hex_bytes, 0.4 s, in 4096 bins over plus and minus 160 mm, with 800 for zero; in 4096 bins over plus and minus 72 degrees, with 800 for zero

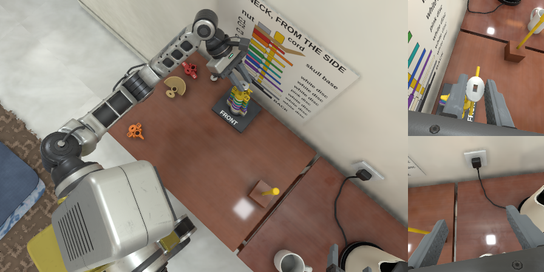R 352 760 -129, 39 73 56, 82 0 -57, 80. L 119 819 351, 55 69 -47, -65 0 -76, 24. Base. Camera 1117, 0 97 23, 100 0 0

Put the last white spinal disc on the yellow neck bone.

8008008008008008004647C67D58148028027F6E74800800800
